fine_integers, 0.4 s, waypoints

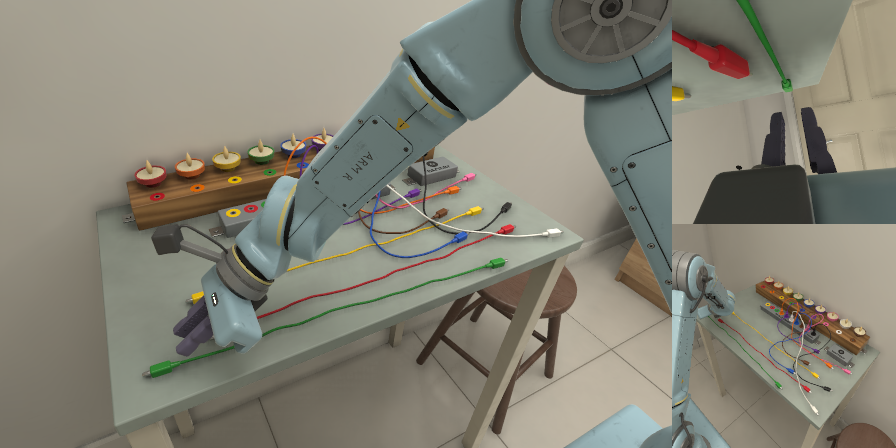R 456 422 843, 5 76 -65, -100 7 0, 18. Base. Camera 91 419 1244, 71 -38 -60, -45 -89 2
45614,42194,84255,-16427,17560,7593,1781,0,0,0

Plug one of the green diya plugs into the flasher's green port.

45912,45399,80738,-16476,17421,7676,1781,-14,1,0
